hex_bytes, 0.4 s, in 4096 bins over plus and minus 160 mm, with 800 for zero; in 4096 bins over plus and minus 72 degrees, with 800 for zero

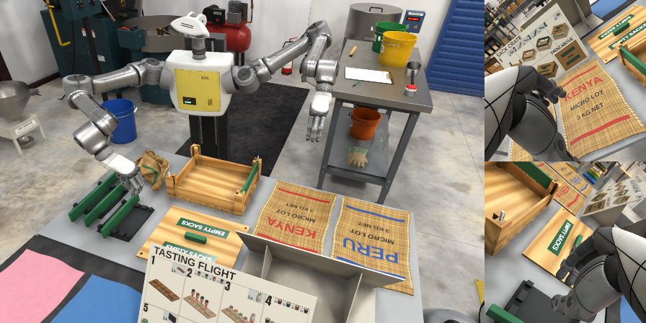R -377 775 868, 1 100 0, 95 -1 -30, 22, tips 15 31 134, 25 69 135, 7 69 135, -11 70 131. L 289 645 1079, -1 100 0, 27 0 96, 104, tips 9 10 133, 25 -112 135, 6 -113 135, -11 -113 131. Base. Camera 918, 1 60 80, 100 -2 0

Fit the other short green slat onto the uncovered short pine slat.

66C60FA397FC7FC802C998008008008008008008008008008008008008057FE7FE800800800000800800800800800800800800800800800800800800800
